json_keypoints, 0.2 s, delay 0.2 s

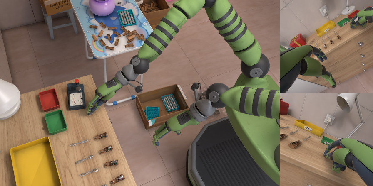R 753 -313 -3, 34 13 -93, 94 -4 34, 0, tips 23 83 133, 27 99 145, 5 30 67. L 557 -62 90, 0 0 -100, -100 0 0, 77, tips 20 -18 147, 23 -110 144, 6 -110 144. Camera 900 289 1042, -26 -49 -83, -92 39 6
{"right": {"points": [711.4, -328.2, 108.7, 743.2, -312.3, -6.3, 762.0, -313.2, 0.5], "thumb": [22.8, 83.5, 133.3], "index": [27.0, 98.9, 145.1], "middle": [5.4, 30.0, 67.3]}, "left": {"points": [557.1, -62.4, 209.8, 508.2, -62.1, 89.9, 605.6, -62.1, 89.6], "thumb": [20.4, -17.8, 146.7], "index": [23.2, -110.2, 143.8], "middle": [6.1, -110.3, 143.7]}}

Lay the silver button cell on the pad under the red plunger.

{"right": {"points": [711.4, -336.9, 131.2, 743.1, -321.1, 16.1, 761.9, -321.9, 22.9], "thumb": [23.6, 82.9, 133.6], "index": [26.9, 97.4, 145.3], "middle": [5.3, 30.3, 68.0]}, "left": {"points": [557.0, -62.2, 209.9, 508.3, -62.0, 89.9, 605.4, -62.1, 89.8], "thumb": [20.5, -17.5, 146.8]}}
